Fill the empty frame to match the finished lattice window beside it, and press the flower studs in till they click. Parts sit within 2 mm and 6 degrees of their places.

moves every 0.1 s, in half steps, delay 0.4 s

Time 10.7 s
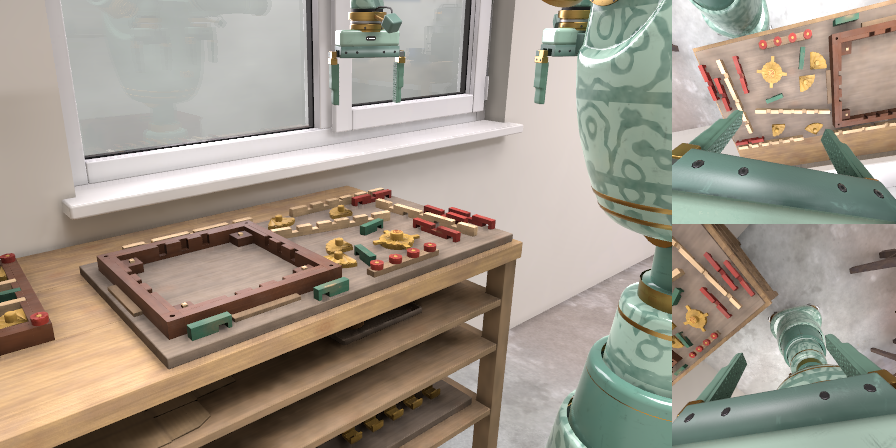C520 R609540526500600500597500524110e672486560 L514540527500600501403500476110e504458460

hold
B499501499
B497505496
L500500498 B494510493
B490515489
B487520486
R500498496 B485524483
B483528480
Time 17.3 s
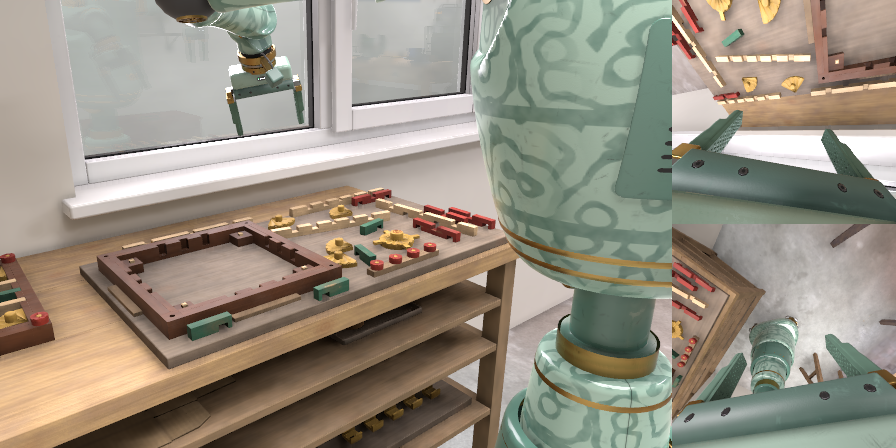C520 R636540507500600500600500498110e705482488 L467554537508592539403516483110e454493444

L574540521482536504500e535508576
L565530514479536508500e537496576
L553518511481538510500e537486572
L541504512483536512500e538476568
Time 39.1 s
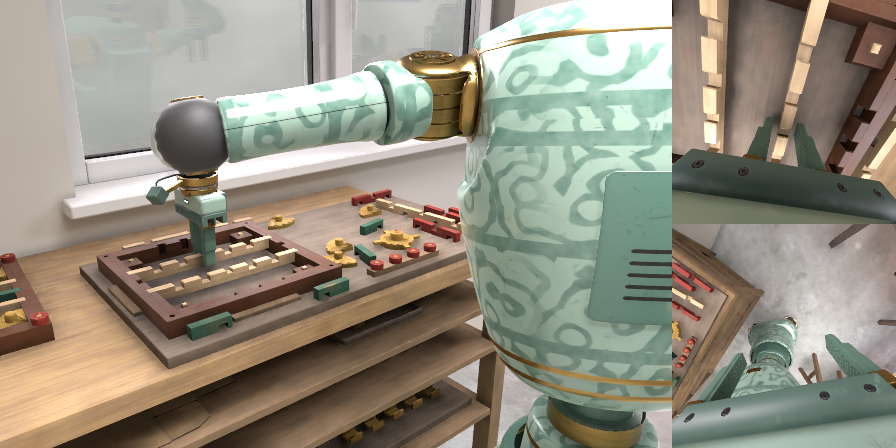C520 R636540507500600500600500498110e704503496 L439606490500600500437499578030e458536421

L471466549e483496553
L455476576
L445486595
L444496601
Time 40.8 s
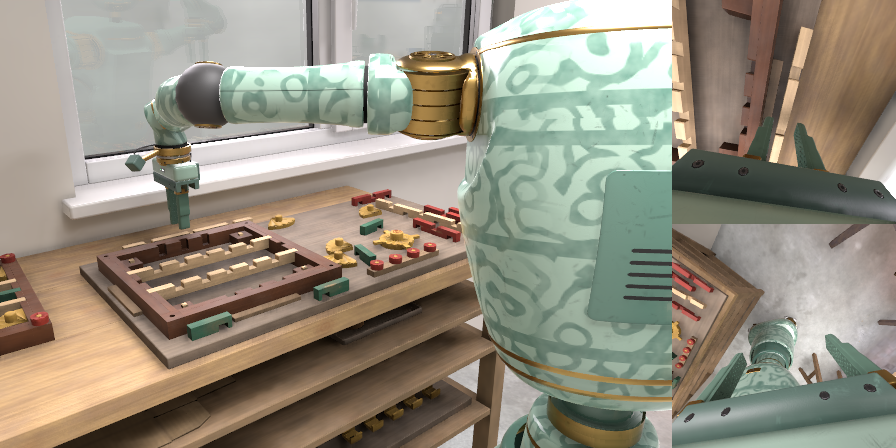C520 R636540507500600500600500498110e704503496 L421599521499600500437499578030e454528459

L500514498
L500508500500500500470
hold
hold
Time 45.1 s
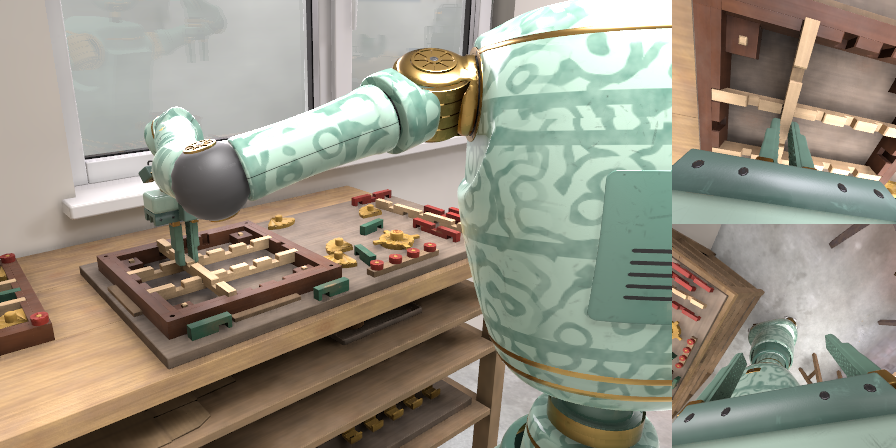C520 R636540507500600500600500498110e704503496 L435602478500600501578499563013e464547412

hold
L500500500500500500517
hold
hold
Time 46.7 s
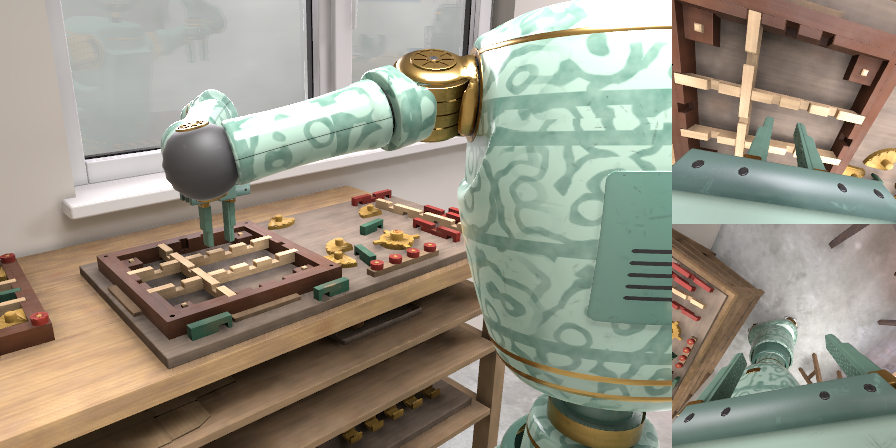C520 R636540507500600500600500498110e704503496 L450596490500600500577500563030e460542416

L609500577502498498500
L609498577502496498500
L609498577
L609500577500498500500e535452640
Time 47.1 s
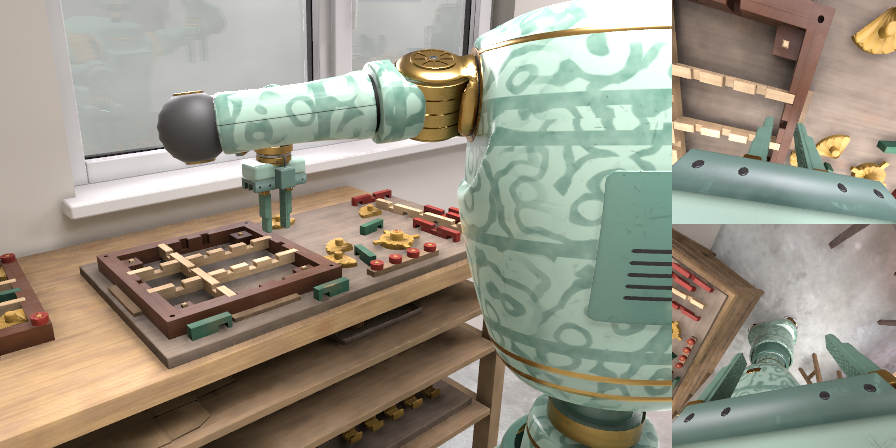C520 R636540507500600500600500498110e704503496 L474596507500600500576500564030e455535434

L611500577500498500500
L609498579
L609498579502498498500
L609498579502496498500
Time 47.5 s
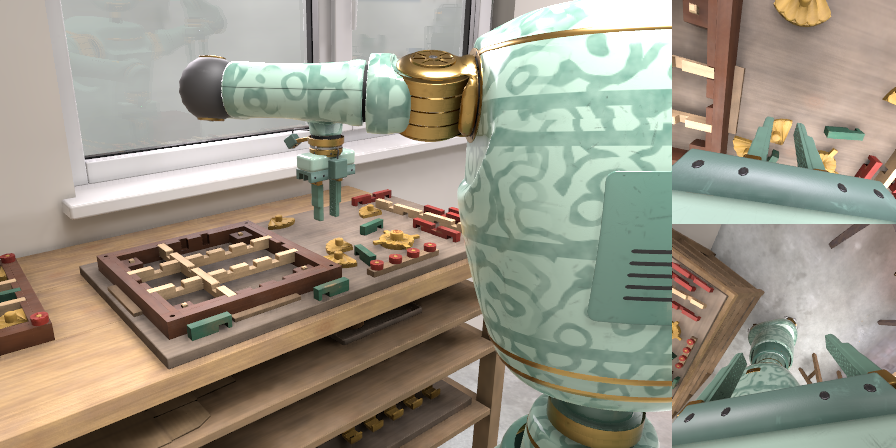C520 R636540507500600500600500498110e704503496 L497596524500600500575500566030e455526462

L609498579
L603502574
L590510565502498498500e586502567
L566516547
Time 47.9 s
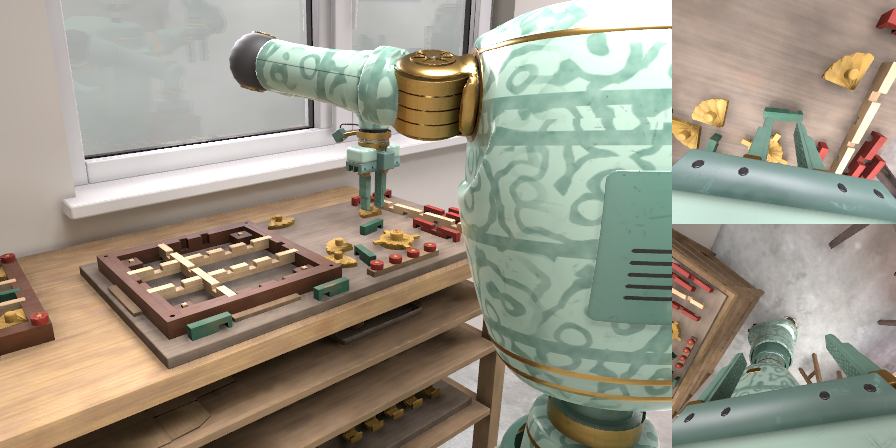C520 R636540507500600500600500498110e704503496 L521596541499600500574501567030e469519491

L534518527
L511516511
hold
hold
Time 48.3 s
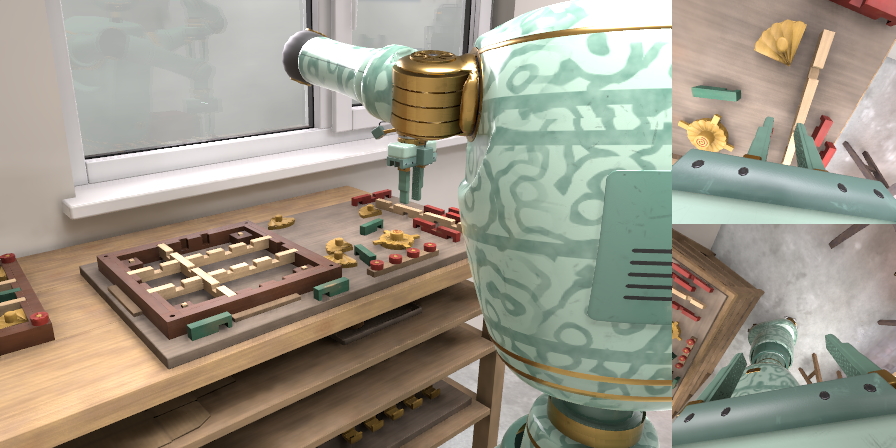C520 R636540507500600500600500498110e704503496 L542597555500600500573500568030e488518510

L500500500
L500500500
hold
L500500500
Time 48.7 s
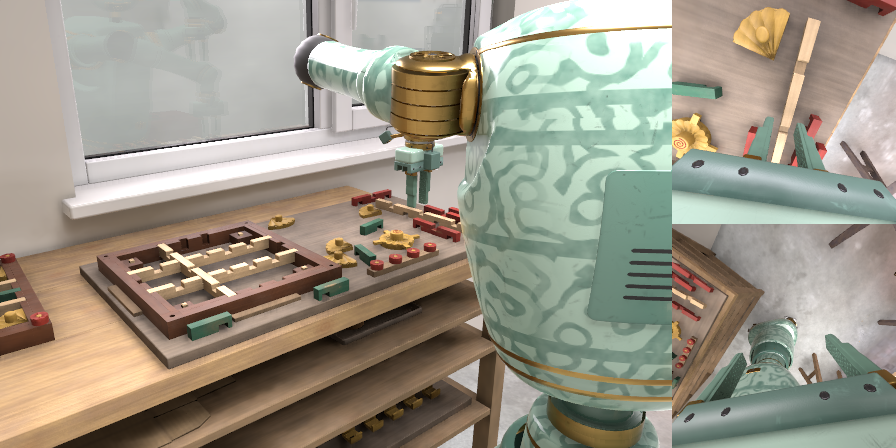C520 R636540507500600500600500498110e704503496 L545600558500600500573499568030e493520513

L502510502
L502522502
L502528502
L502528500
L500518498
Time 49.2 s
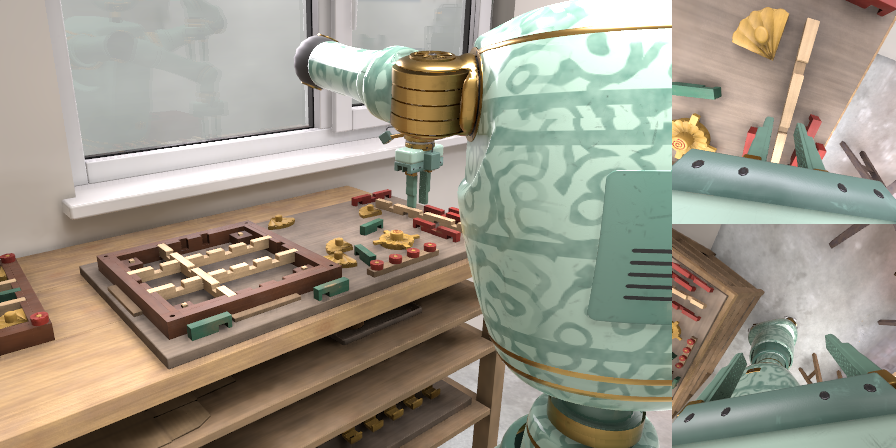C520 R636540507500600500600500498110e704503496 L545601558500600501573499568030e493520513

L500508500500500500470
hold
L500500498
hold
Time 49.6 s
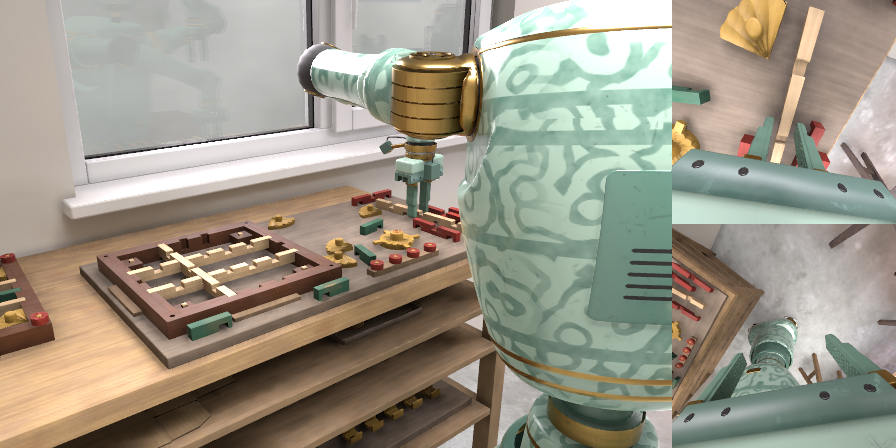C520 R636540507500600500600500498110e704503496 L545607558500600500573500568030e494524514

L500496498
L500486500
L498472500
L493456493
L481446486
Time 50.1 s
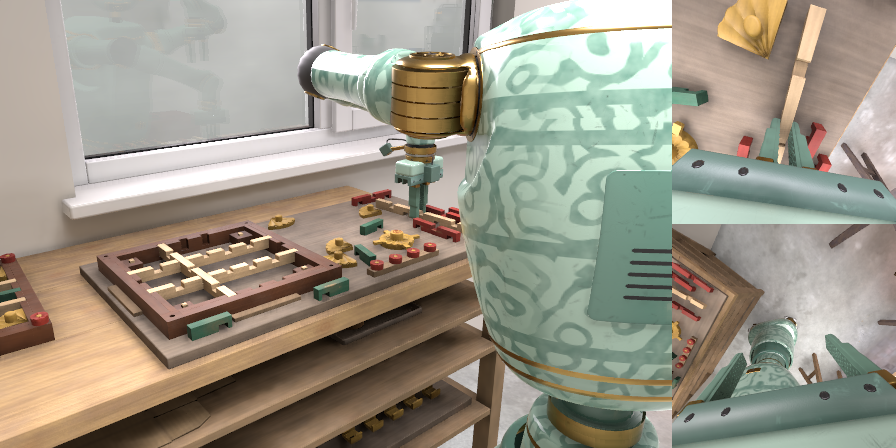C520 R636540507500600500600500498110e704503496 L545607558500600500573500568013e494525514

L455450468500502502500
L427462447e427472445
L404478431500502500500e411484425
L393492421498502500500e404502408
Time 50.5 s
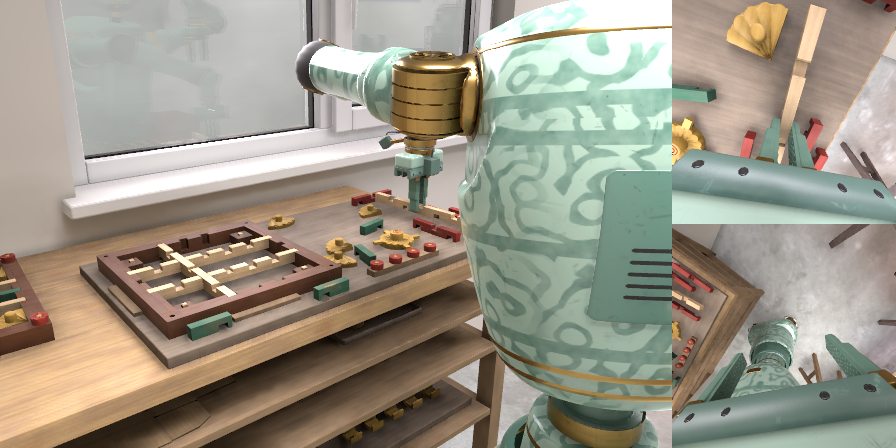C520 R636540507500600500600500498110e704503496 L544602558500600501573499568013e493522513

L391500419498504500500e409514397
L389500419
L389500419
L389500419498502502500
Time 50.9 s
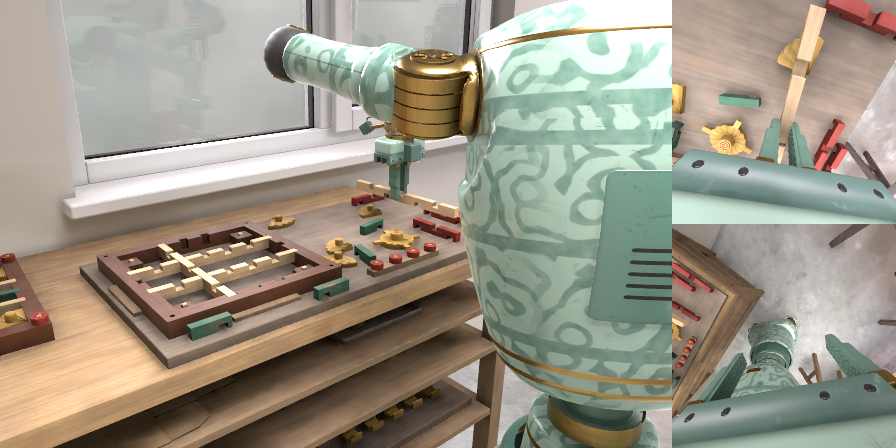C520 R636540507500600500600500498110e704503496 L530593548500600502574499567013e478516502

L389500421
L389500421498502502500
L389500421500504500500
L389500421e503554368
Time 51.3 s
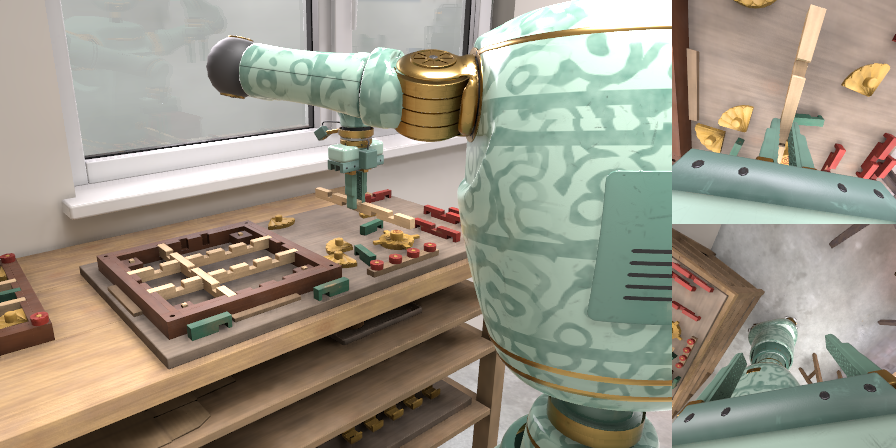C520 R636540507500600500600500498110e704503496 L506593530500600502575499566013e460521476

L389500419498502502500e513550381
L391502421498502502500e522542398
L400510430498502502500e524534418
L417516442e522526440
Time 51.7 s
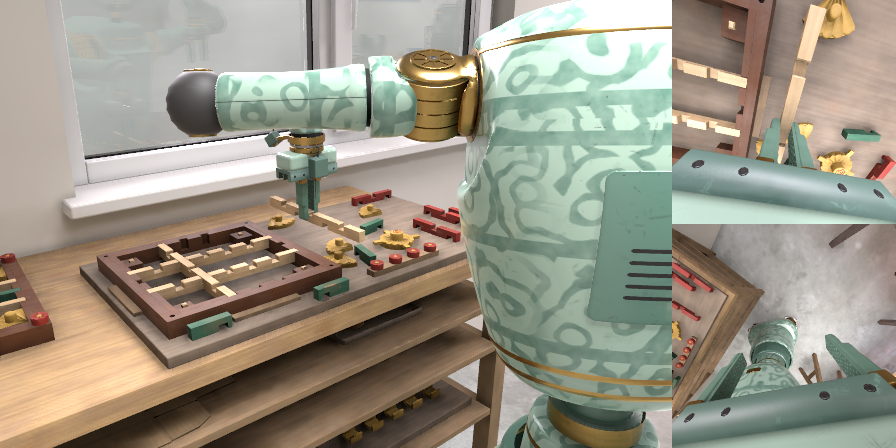C520 R636540507500600500600500498110e704503496 L483593513501600501576499564013e453531446

L447522463e515522467
L474522481e507512487
L491514493
hold
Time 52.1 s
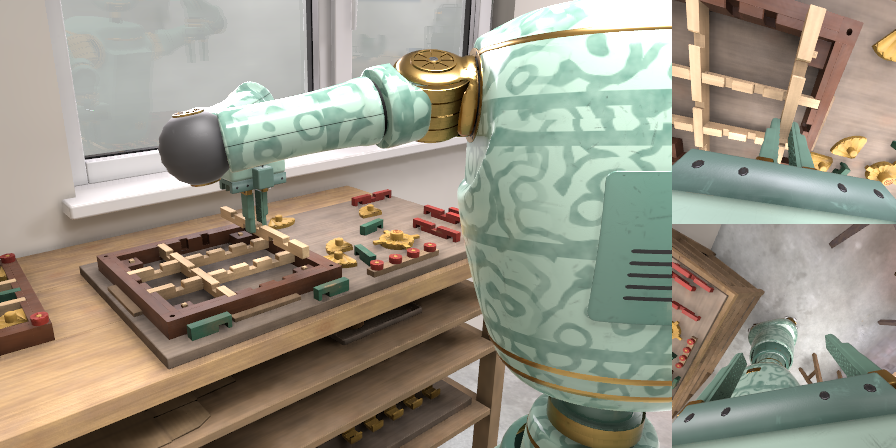C520 R636540507500600500600500498110e704503496 L460594496501600501578499563013e458541423

hold
hold
L500504500498502498500
L502508500496502498500
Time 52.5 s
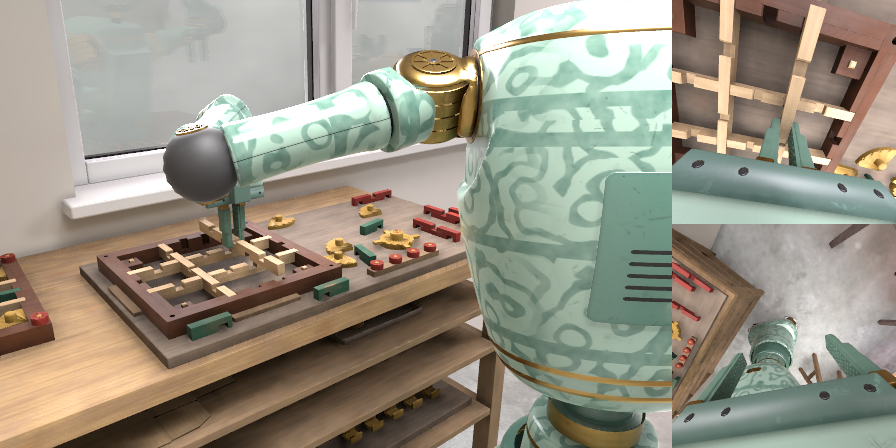C520 R636540507500600500600500498110e704503497 L453598491500600500578500563013e460544419

L502508500
L500508500
hold
L498502502
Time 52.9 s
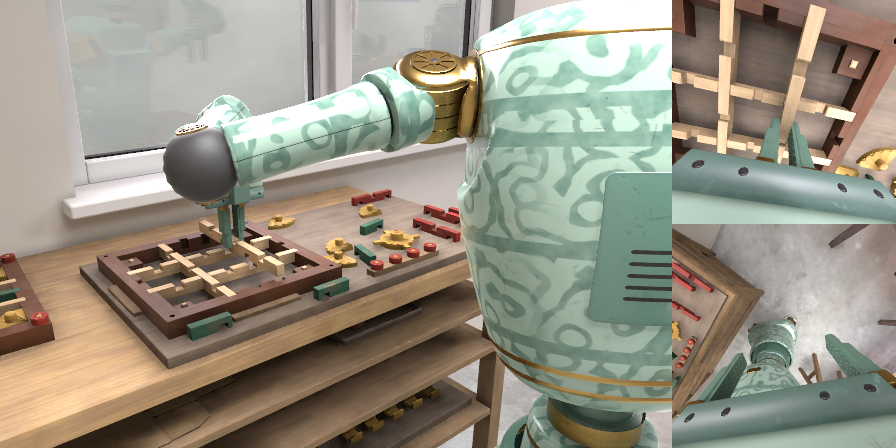C520 R636540507500600500600500498110e704503496 L453599491501600500578500563013e460544419

L498504502
L500510500502500500500
L500516500
L500518498504500502500
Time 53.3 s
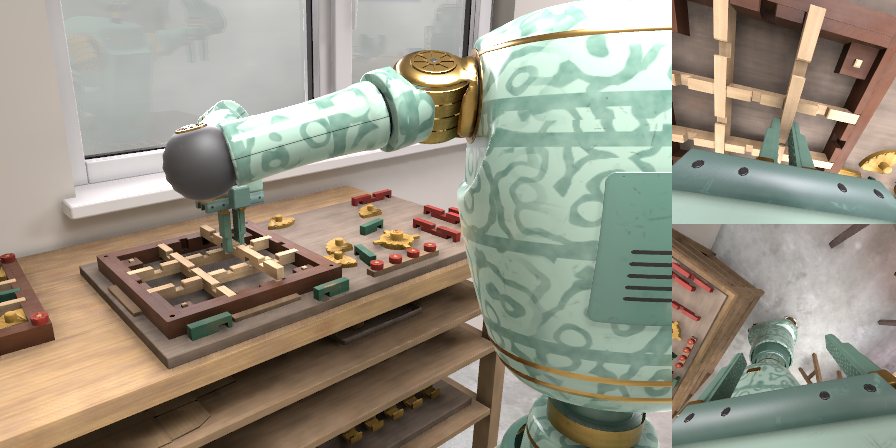C520 R636540507500600500600500498110e704503497 L453601491501600499578500562013e459544420

L500516498e506516497
L500512500
L500508500
hold
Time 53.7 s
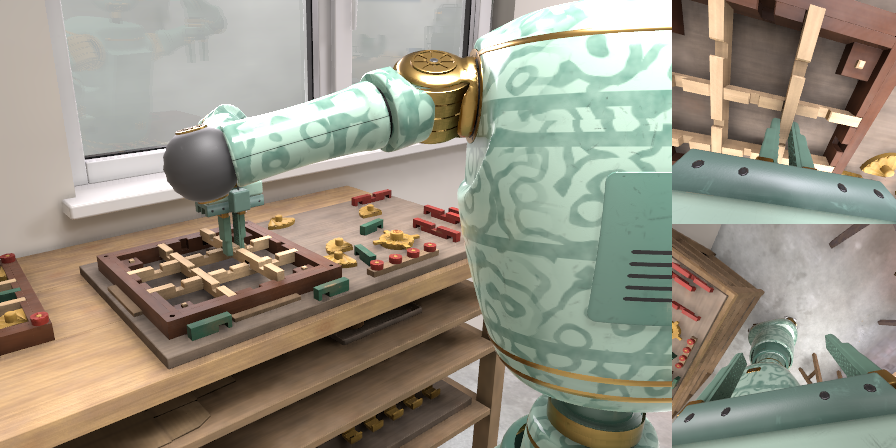C520 R636540507500600500600500498110e704503497 L453603491501600499578500563013e460544420

hold
hold
L500500500
hold
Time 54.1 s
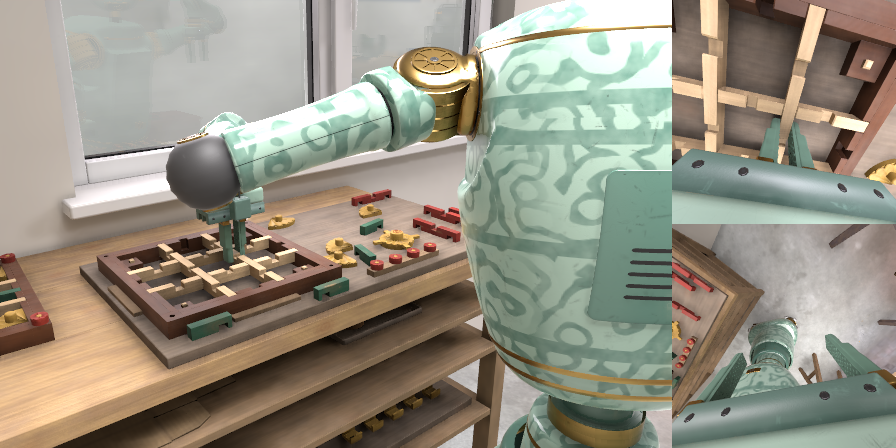C520 R636540507500600500600500498110e704503496 L453606491500600500578500563013e460546419

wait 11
L500500500500500500517
hold
hold
hold
L500494498
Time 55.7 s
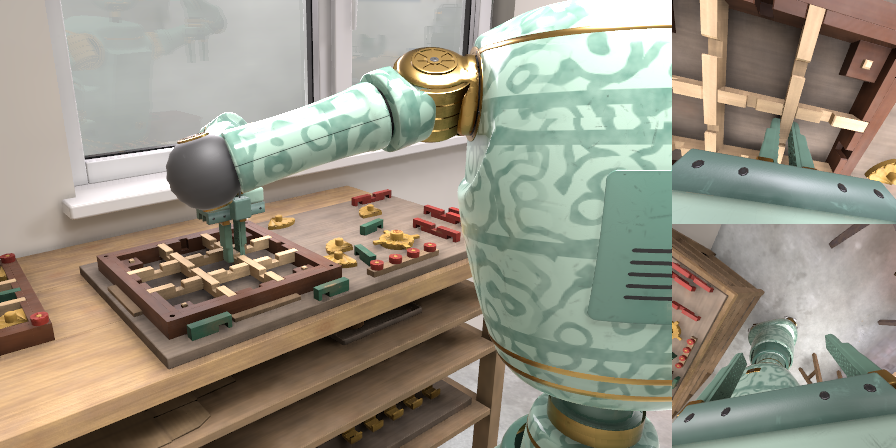C520 R636540507500600500600500498110e704503496 L453606491500600500578500563015e460546419

L500484498
L506474499
L516462506
L537460514e491480513
L568468527e487482531
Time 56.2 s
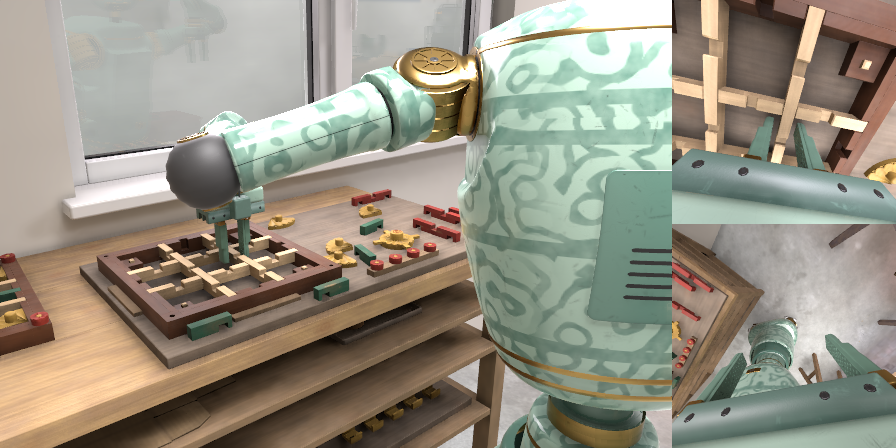C520 R636540507500600500600500498110e704503496 L453605491500600500578500563030e460546419

L593480537e481476548
L608490545e477468568
L614498545e480466586
L616500547e482458601
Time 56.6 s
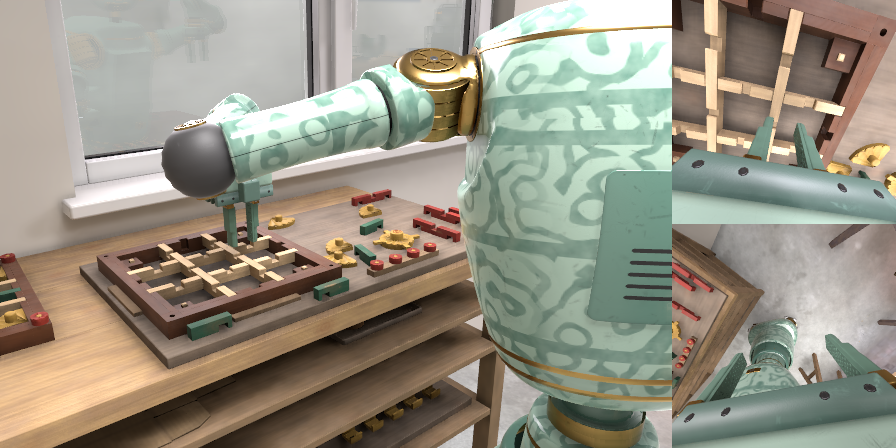C520 R636540507500600500600500498110e704503496 L459597493500600501578500563030e459543420

L616500545500500500500
L618500546
L618500548
L616500547
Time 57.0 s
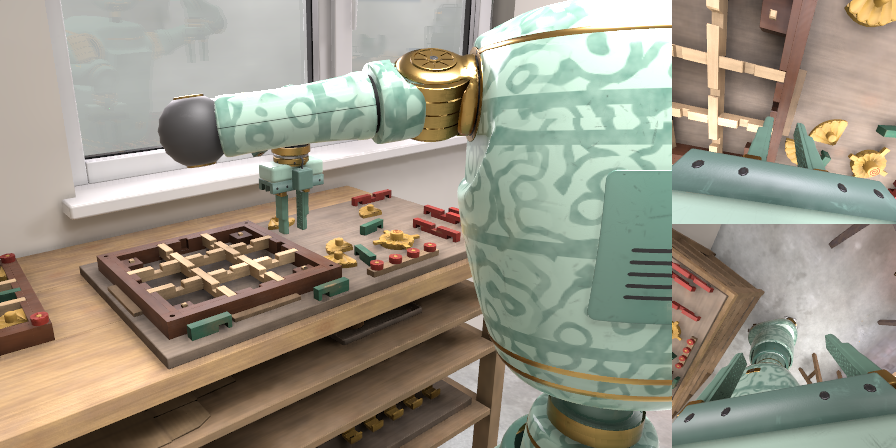C520 R636540507500600500600500498110e704503496 L482595504499600500578500563030e455536434

L616498547
L618498550
L618500550
L616500549
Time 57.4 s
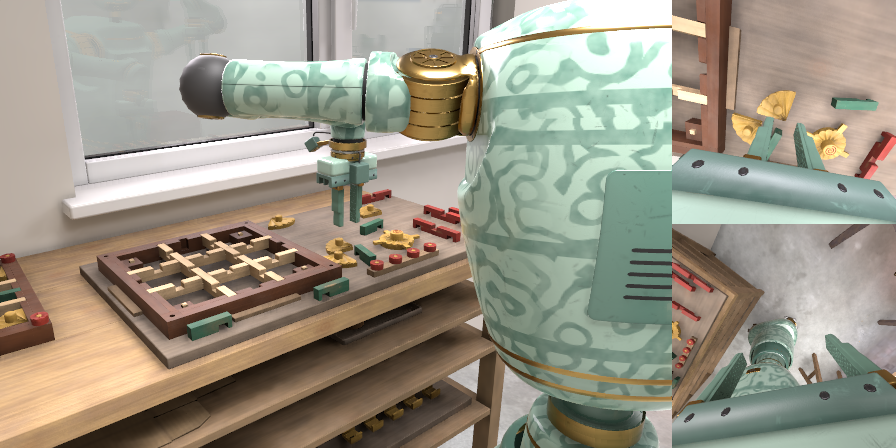C520 R636540507500600500600500498110e704503496 L507596514499600500578501563030e455526463

L608502545
L593510539e579492572
L567516531
L537520516
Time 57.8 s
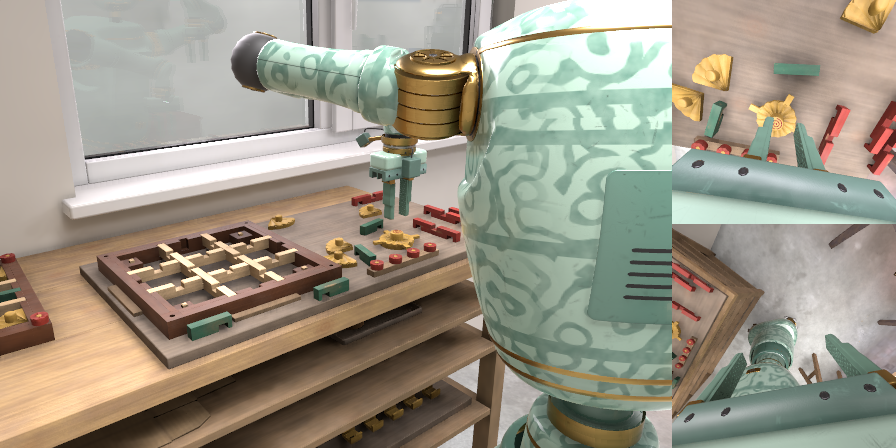C520 R636540507500600500600500498110e704503496 L533596525499600500578501563030e469519492

L513518507
L504508502
hold
hold
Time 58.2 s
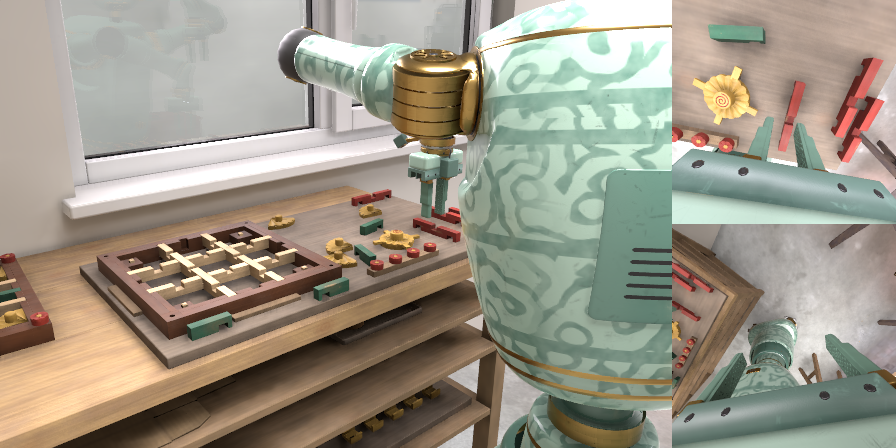C520 R636540507500600500600500498110e704503496 L550598532499600500578501562030e486517508

hold
L500512502
L502524502
L502528502
L502528500
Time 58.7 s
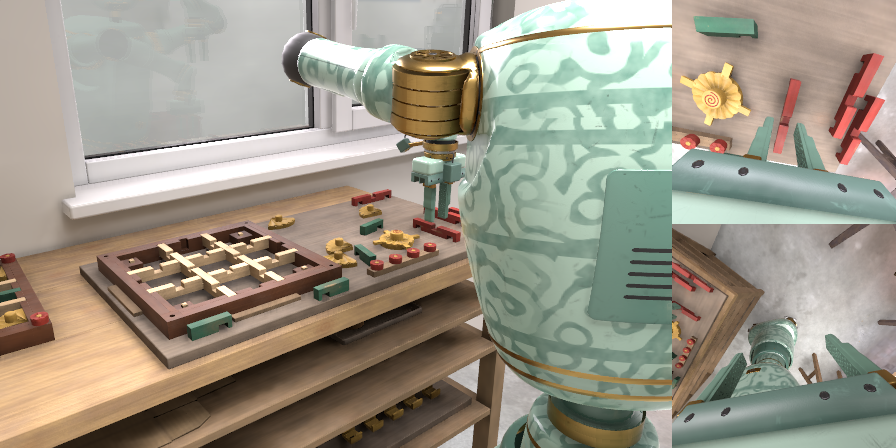C520 R636540507500600500600500498110e704503496 L551600533500600500578500563030e488519510

L500520498502500498500
L500508498502500498470
L500502500
L500500500
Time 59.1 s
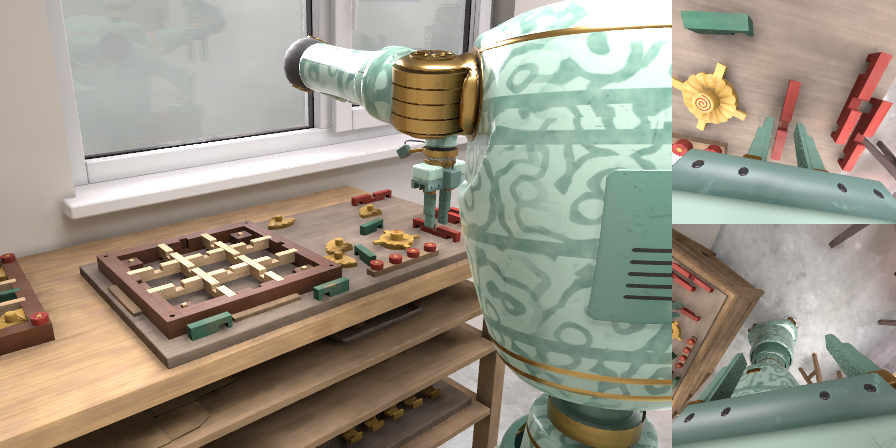C520 R636540507500600500600500498110e704503496 L551604534500600500578500562030e489522511

hold
L500498500
L500488500
L498474498
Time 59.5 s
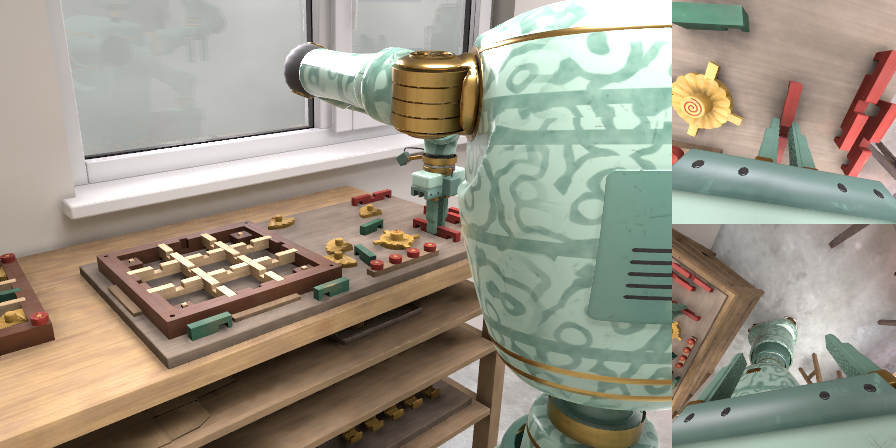C520 R636540507500600500600500498110e704503496 L552607533501600501578499562013e489524511

L494458495
L483448492
L454450479
L423460466498500502500
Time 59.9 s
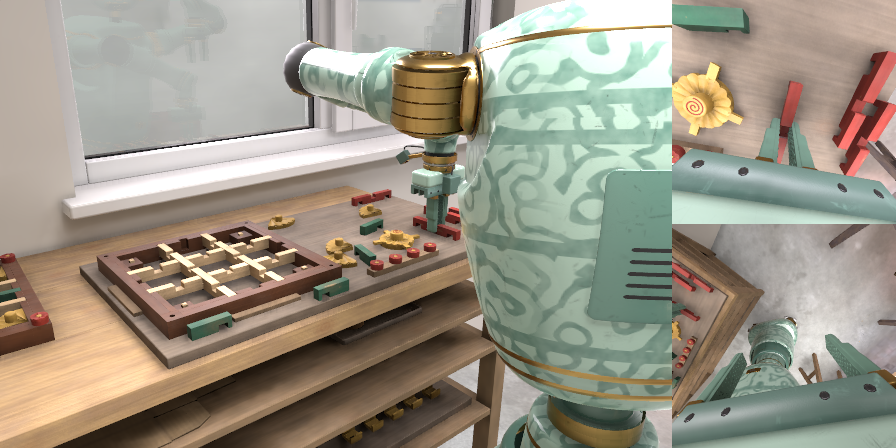C520 R636540507500600500600500498110e704503496 L552606534501600501578499562013e488523511

L398476456
L384490451
L380498448
L381500446
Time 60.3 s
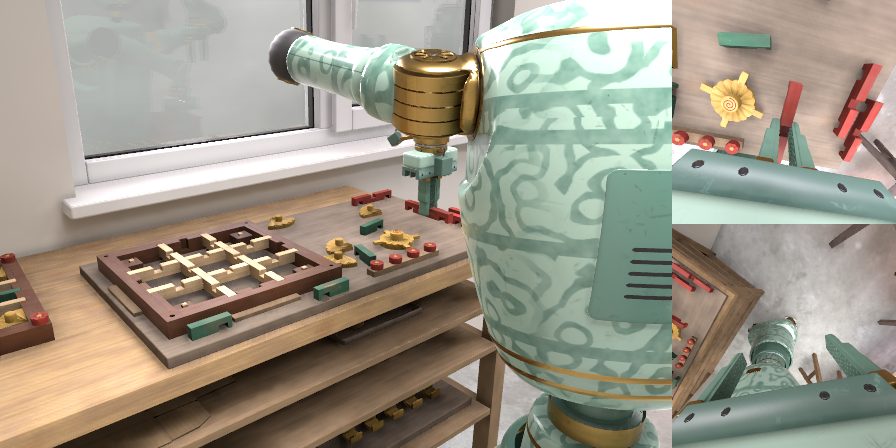C520 R636540507500600500600500498110e704503496 L544595530501600502578498562013e482517506

L379502446
L378502448
L378500448
L376500448e491548361
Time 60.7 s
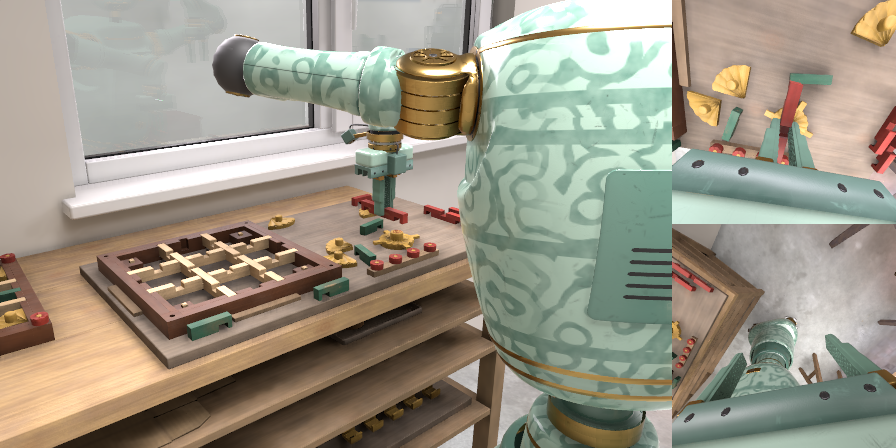C520 R636540507500600500600500498110e704503496 L520593520501600501578499563013e463520483

L378500448e504548372
L380504450e515544391
L392510455e518534415
L411518463e517528443
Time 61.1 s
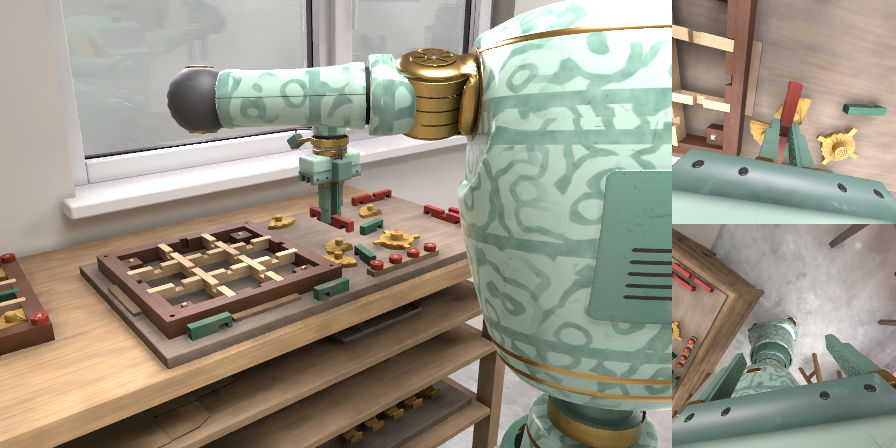C520 R636540507500600500600500498110e704503496 L493593508501600501578499563013e454529452

L444524477
L475524488
L490514495
hold
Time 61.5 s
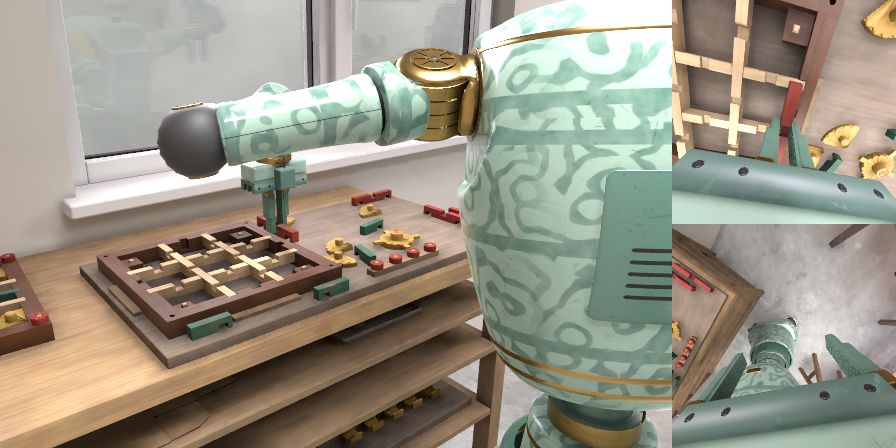C520 R636540507500600500600500498110e704503496 L469595498501600501578499563013e456538428

L500500500
hold
hold
L500502500
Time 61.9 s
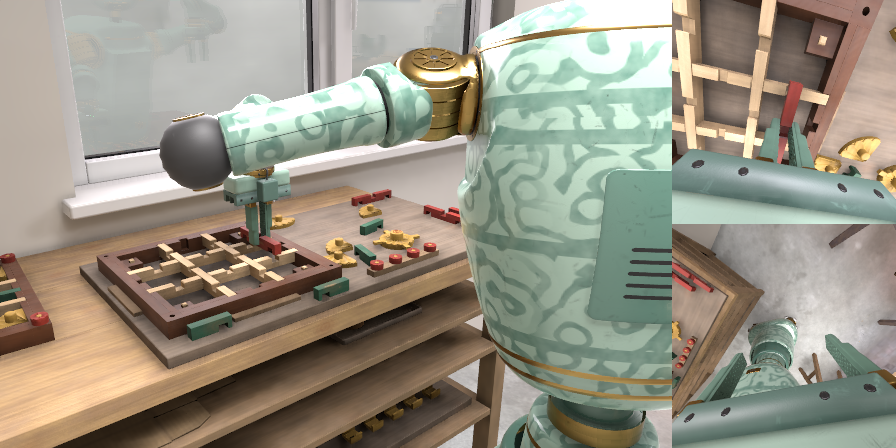C520 R636540507500600500600500498110e704503496 L464599495500600500578500563013e458541423

L500506502
L500510502
L500510500
L500514498
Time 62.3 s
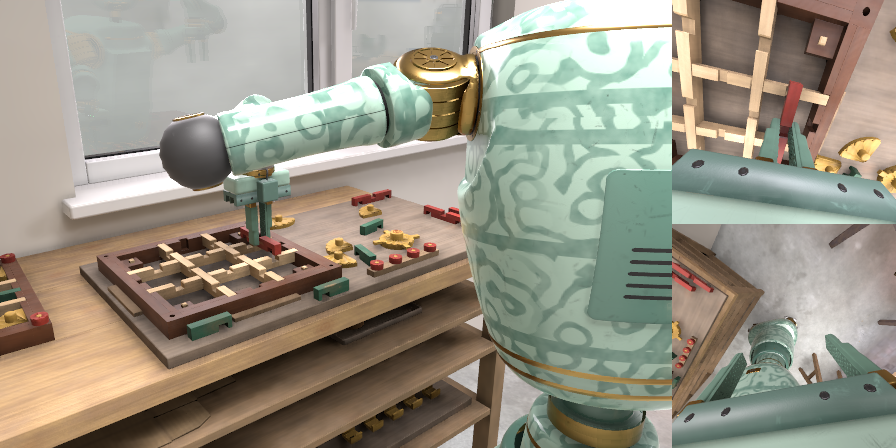C520 R636540507500600500600500498110e704503496 L464599495500600500578500563013e458541423

L500518498
L500516500
L500512500
L500510500
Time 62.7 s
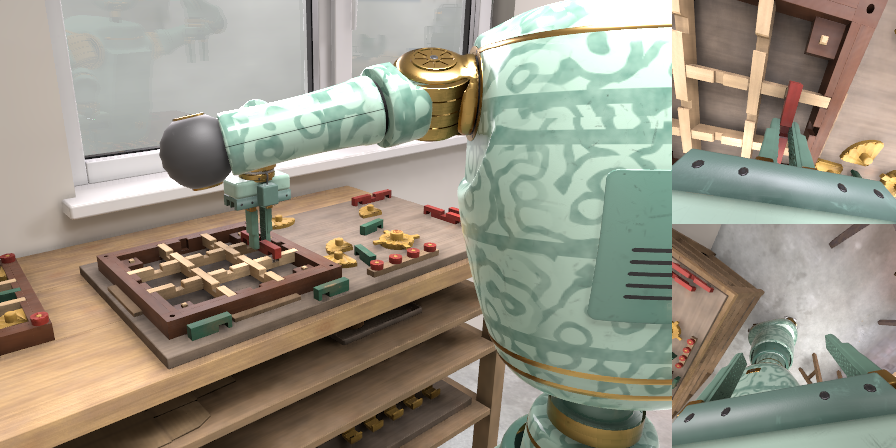C520 R636540507500600500600500498110e704503496 L464601496500600500578500563013e458541424

L500508500
hold
L500502498
hold
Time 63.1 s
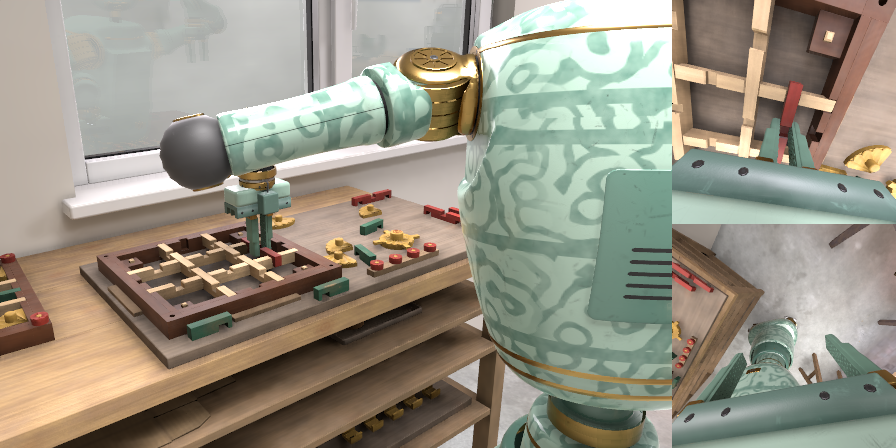C520 R636540507500600500600500498110e704503496 L464605496500600500578500563013e458541424

hold
L500500500
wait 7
L500500500500500500513
hold
hold
hold
L500496498
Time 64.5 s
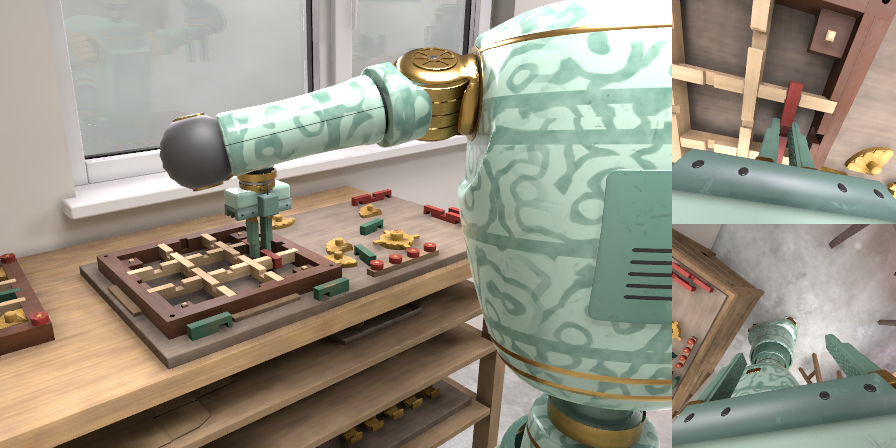C520 R636540507500600500600500498110e704503496 L464605496499600500578500563013e458541424

L500486498
L502476498
L510464503
L523460510
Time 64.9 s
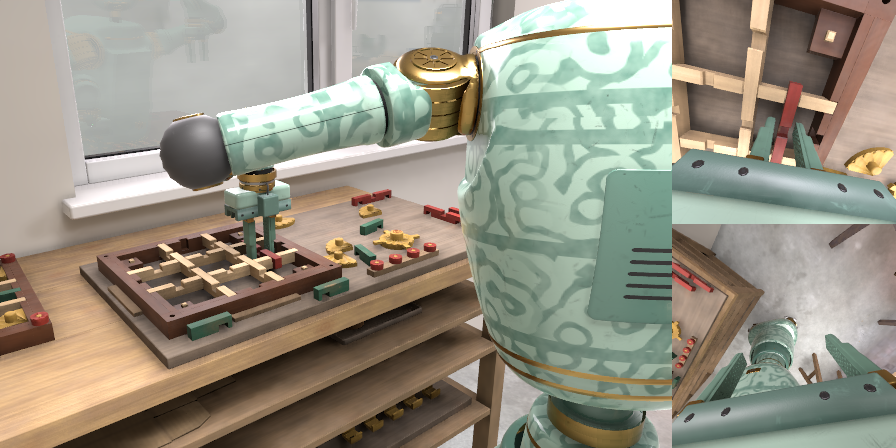C520 R636540507500600500600500498110e704503496 L464605496499600500578500563026e458541424

L552466525e488484537
L581478540e484476567
L602490550e483466595
L613498555
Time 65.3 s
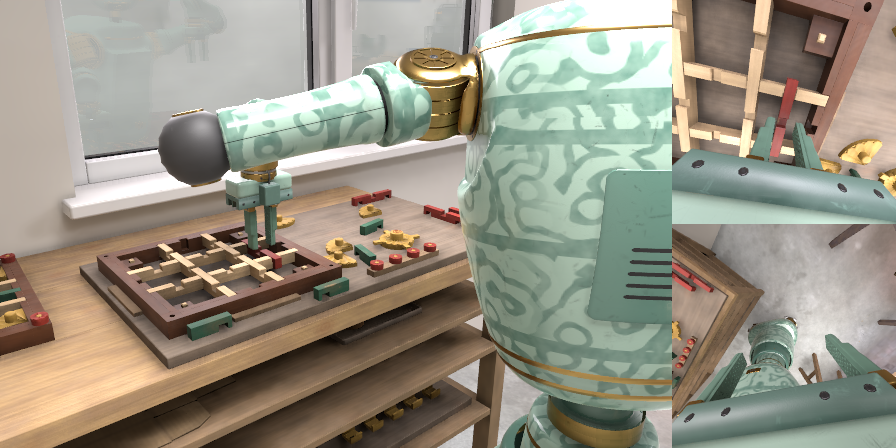C520 R636540507500600500600500498110e704503496 L466599496500600500578500563026e457540424

L617500557
L617500557
L617498555
L615498557e549454641
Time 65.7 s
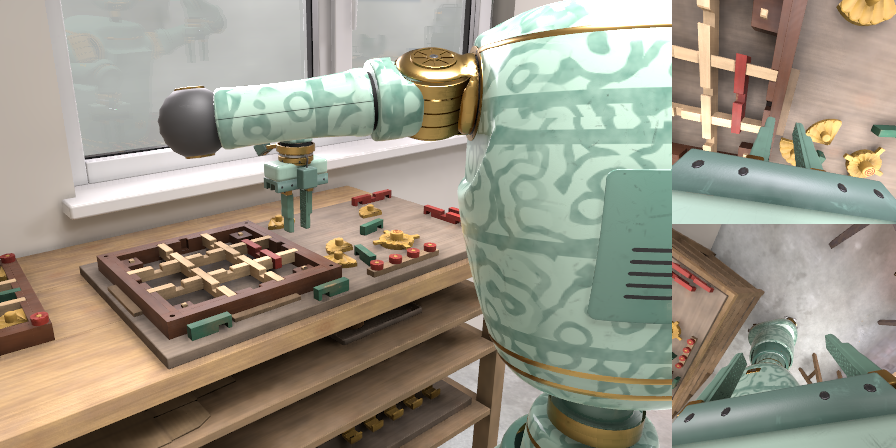C520 R636540507500600500600500498110e704503496 L484596506499600500578501563026e454534437

L615500557e565458637
L615500559e576466626
L617500559
L619498560
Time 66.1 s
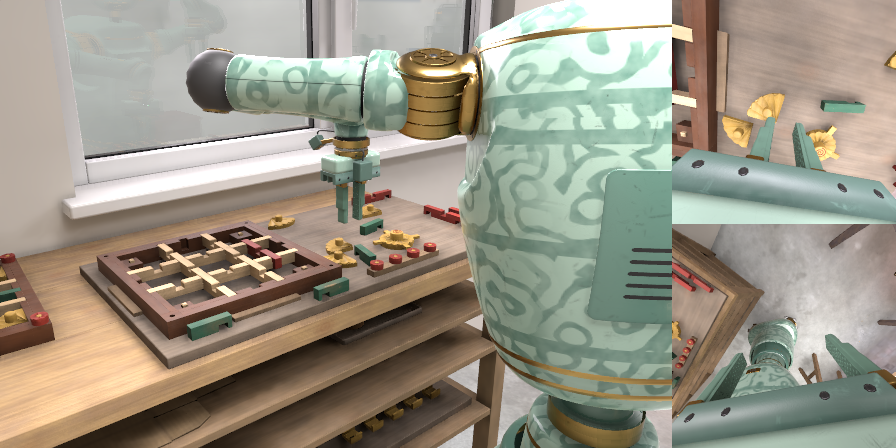C520 R636540507500600500600500498110e704503496 L509595519499600500578501563026e457524468

L617500559
L617500559
L617498559
L613500559
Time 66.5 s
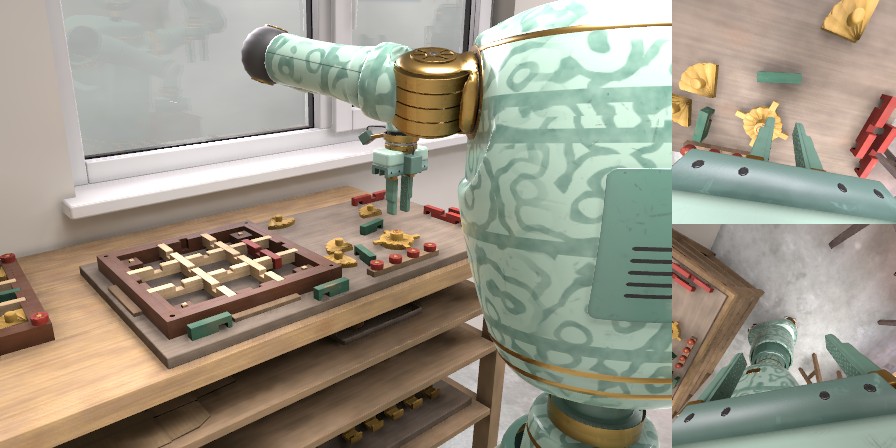C520 R636540507500600500600500498110e704503496 L534596532499600500578501563026e473516496

L599508552e596508541
L579514540
L546518525
L521518514
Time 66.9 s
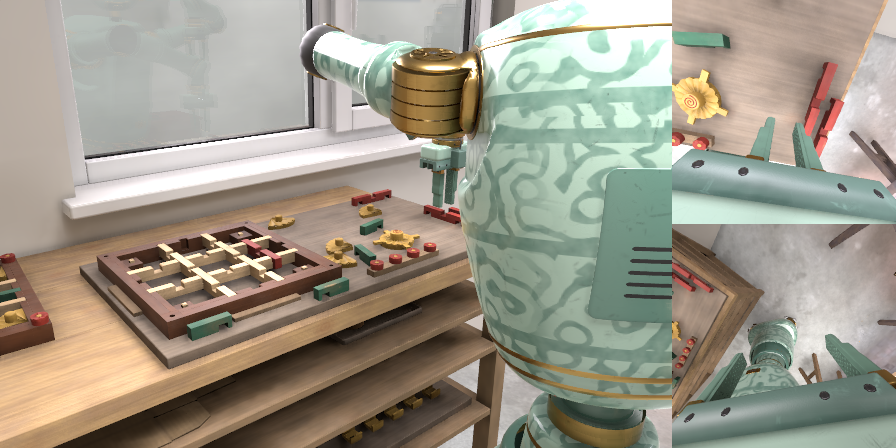C520 R636540507500600500600500498110e704503496 L560596545499600500578501563026e496516514

hold
L500502502
hold
hold
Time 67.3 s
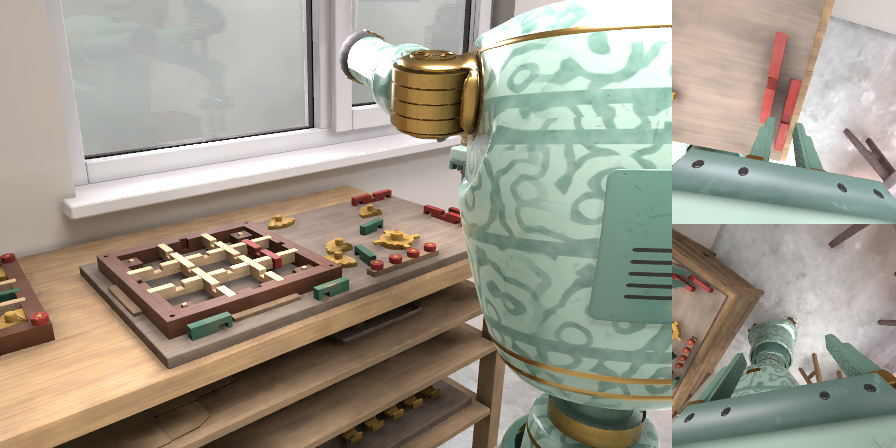C520 R636540507500600500600500498110e704503496 L574599552500600500578500563026e513519521

L500512500
L500524500
L500530498
L500528498
L500520500
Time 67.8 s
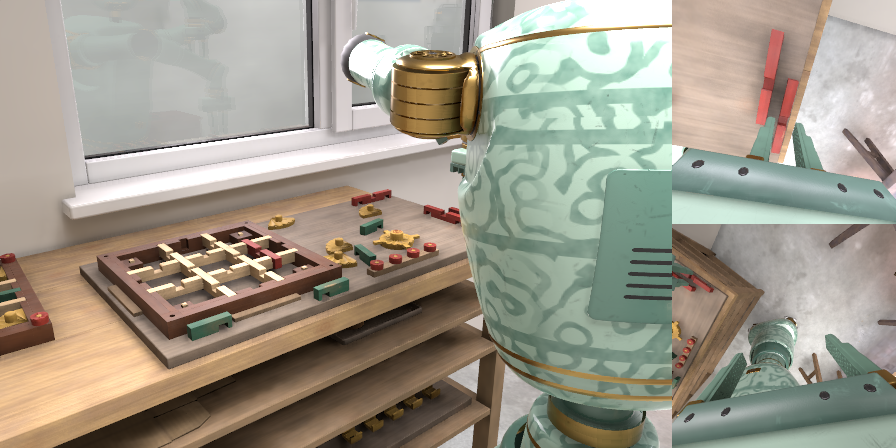C520 R636540507500600500600500498110e704503496 L574600552500600501578500563026e514520521

L500508500500500500474
hold
hold
hold
